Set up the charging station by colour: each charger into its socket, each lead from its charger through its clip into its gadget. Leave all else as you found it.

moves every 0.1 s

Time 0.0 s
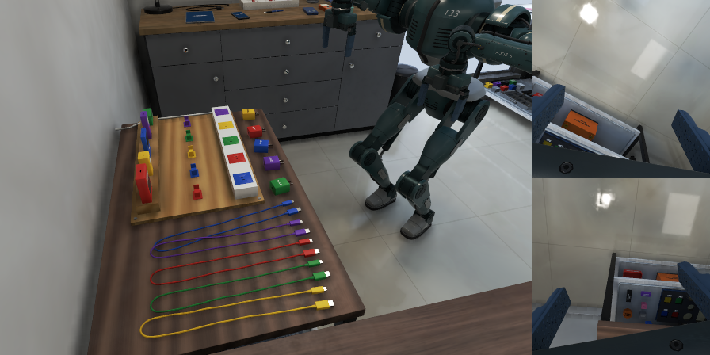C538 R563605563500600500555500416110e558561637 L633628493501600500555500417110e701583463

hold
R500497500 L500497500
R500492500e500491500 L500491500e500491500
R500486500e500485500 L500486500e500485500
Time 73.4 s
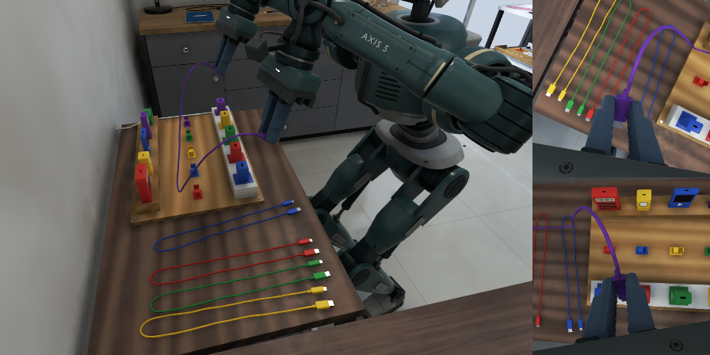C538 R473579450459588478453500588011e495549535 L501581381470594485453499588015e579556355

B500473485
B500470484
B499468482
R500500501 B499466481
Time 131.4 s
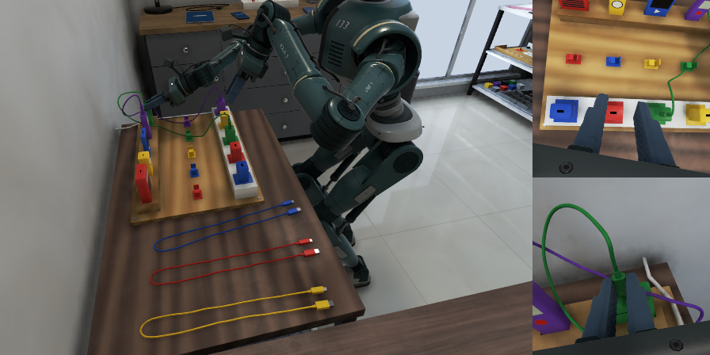C538 R401634512412541477475500597011e491599586 L477599455450586495491500600028e536585399

R500505500500500499500
hold
R500505500
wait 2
R501508499501500498500
R501511499
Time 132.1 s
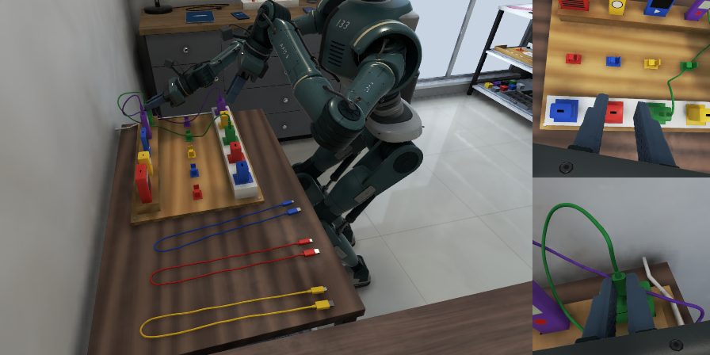C538 R401634512411541477475500597011e491600586 L478599455450586495491500600028e536585399

R501514500501500497500
R500514502501500496500
R500515501501500495500
R500517501501500495500
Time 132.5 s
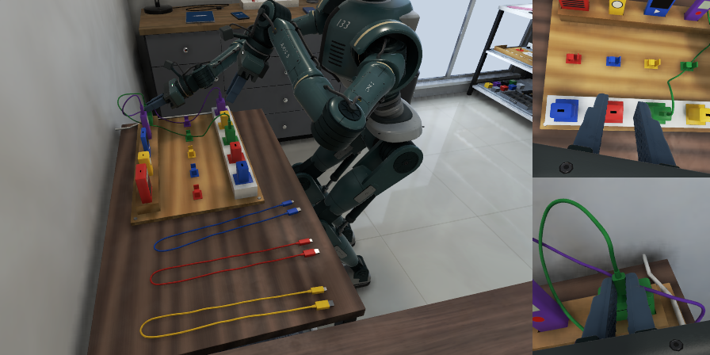C538 R401635512412542477475500597011e491600585 L478599455450586495491500600028e536585399

R500518500
hold
hold
R500510501501500498500
R500503500500500500516 L498501500
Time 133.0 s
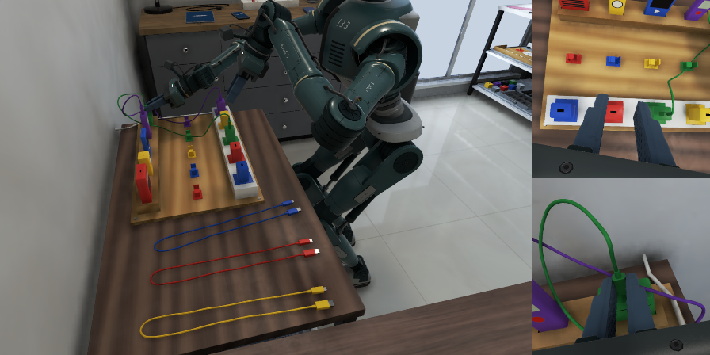C538 R401635512412541477475500597012e491600585 L478599455450586495491500600028e536585399

R500501500500500500500
hold
hold
R502499501500500500497
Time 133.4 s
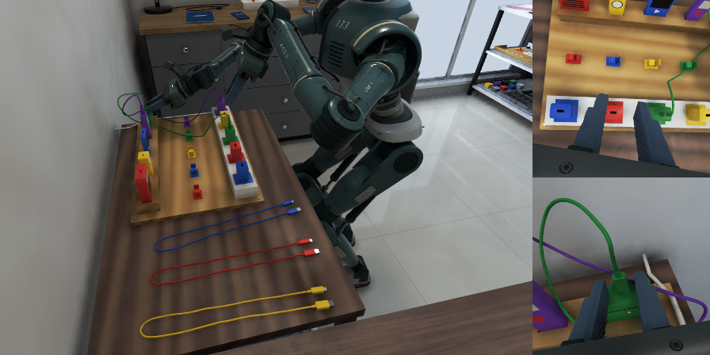C538 R401636512412541477475500597027e491600586 L477599456450586495491500600028e536585399

R514496504
R528491507500500499500
R535480508501502495500
R534468508502503490500
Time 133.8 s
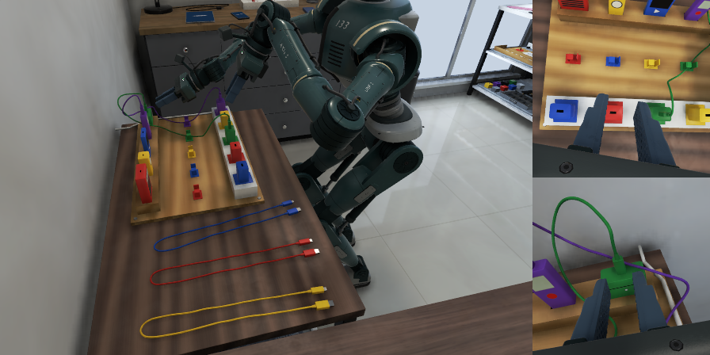C538 R412630514413545479477500597024e492599593 L477599456450586495491500600028e536585399

R529458506502504487500
R525454506502505485500
R524453507502505484500
R524454510502505484500
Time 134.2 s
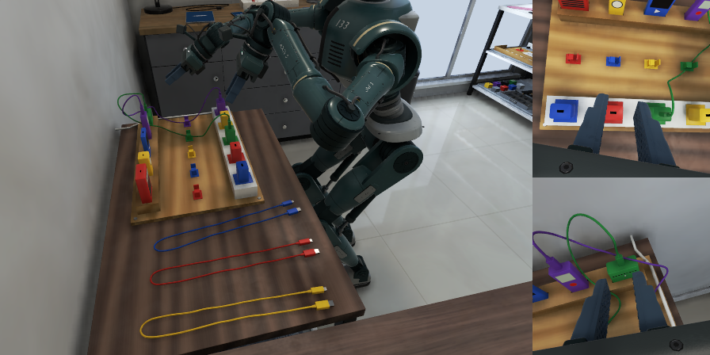C538 R423611518423563486483501599024e490586596 L477599455450586495491500600028e536585399

R524456516503505484500
R523460521503505484500
R520467521502505484500
R515476517502505485500
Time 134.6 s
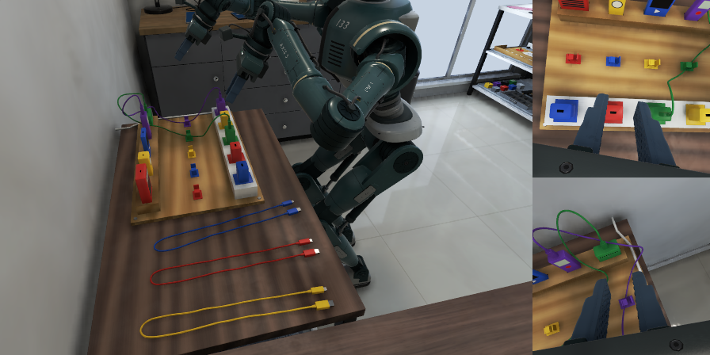C538 R431597525436577493489500599024e490575597 L477599456450586495491500600028e536585399

R508487509502503490500
hold
hold
R500500500
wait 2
B500502501
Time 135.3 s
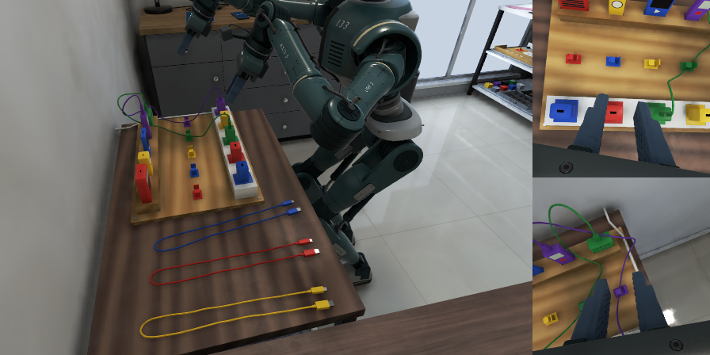C538 R433594527443582496492499600024e490572596 L477599456450586495491500600028e536585399

B500506505
B499511510
B499517515
B499523519
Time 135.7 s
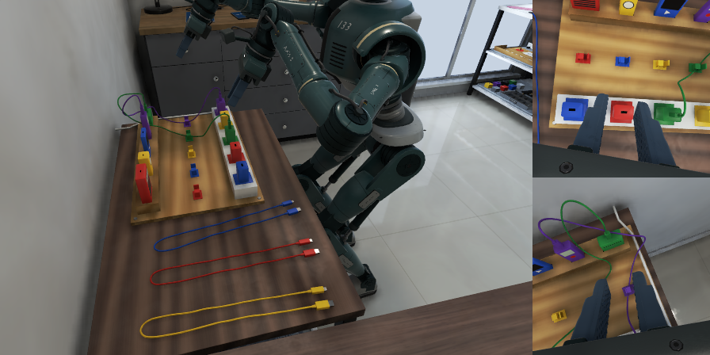C538 R433594520443582495489499599024e489572590 L480599449450586493488501599028e539585394

B499528523
B498532526
B498534528
B498536530
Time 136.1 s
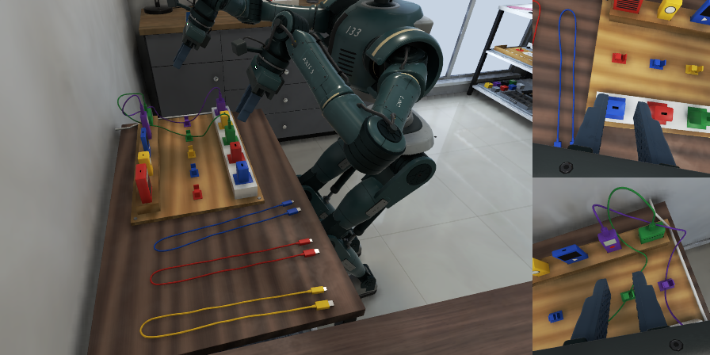C538 R436594496444582491482499598024e486572570 L488599429451586490481501598028e551585378

B498537530
B497536530
B497534529
B498532527
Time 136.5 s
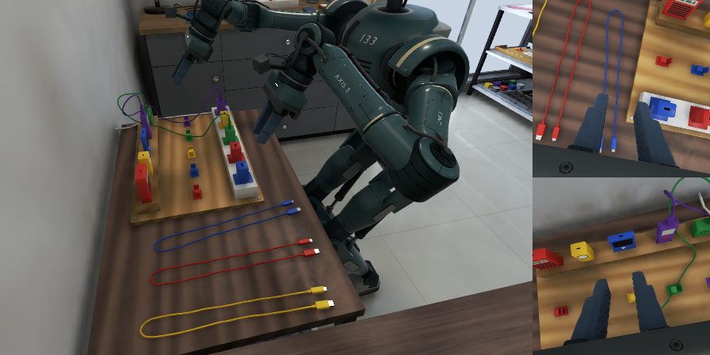C538 R441594471445582486475499597024e485572546 L497599408452586486473500596028e567585361

B499529524
B499524520
B499519516
B499513511
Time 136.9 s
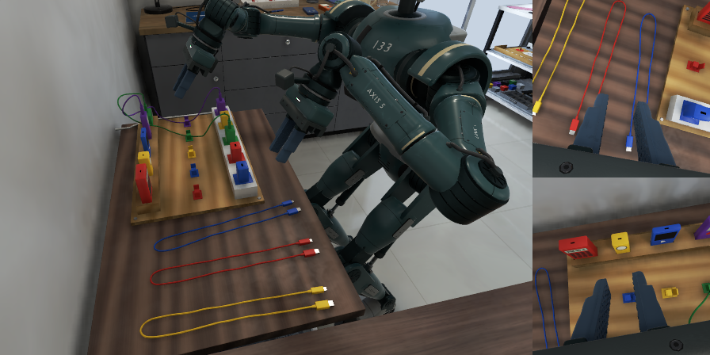C538 R447594450446582483468499595024e485572530 L507599391453586483467500594028e578585350

B500507506
B500504503
B501505505
B502511510
